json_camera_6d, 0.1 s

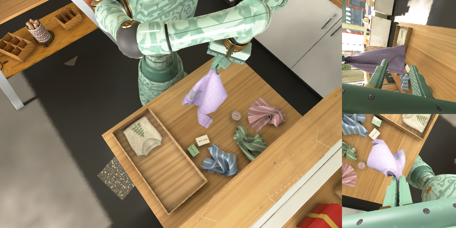R 146 -157 659, -19 31 93, -96 -28 -10, 4. L 275 -326 853, -71 67 22, 35 6 93, 44. Base. Camera 1011, -1 -34 -94
{"right": {"position": [0.146, -0.157, 0.659], "rotation": [-0.228, 0.911, -0.344, -0.956, -0.277, -0.099], "gripper": 0.004}, "left": {"position": [0.275, -0.326, 0.853], "rotation": [-0.613, -0.738, 0.281, 0.355, 0.060, 0.933], "gripper": 0.044}, "base": [0.000, 0.000, 0.000]}

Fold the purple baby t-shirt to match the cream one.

{"right": {"position": [0.147, -0.158, 0.659], "rotation": [-0.366, 0.873, -0.323, -0.916, -0.400, -0.041], "gripper": 0.001}, "left": {"position": [0.275, -0.326, 0.853], "rotation": [-0.613, -0.738, 0.281, 0.354, 0.060, 0.933], "gripper": 0.044}, "base": [0.000, 0.000, 0.000]}
